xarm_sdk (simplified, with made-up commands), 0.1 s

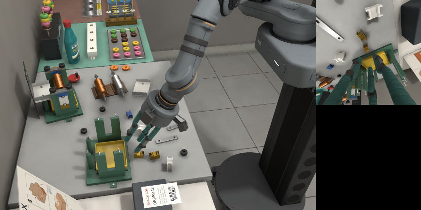R 606 145 71, 46 -12 -88, -20 95 -23, 41. Base. Camera 649 866 821, -12 -76 -64, -99 16 0
arm.set_servo_cartesian([606.3, 144.6, 71.1, -165.1, 24.2, -161.9])
arm.set_gripper_position(270)
base.move(0.0, 0.0, 0.0)

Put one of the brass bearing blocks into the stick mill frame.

arm.set_servo_cartesian([606.3, 144.6, 67.6, -165.1, 24.1, -161.9])
arm.set_gripper_position(244)
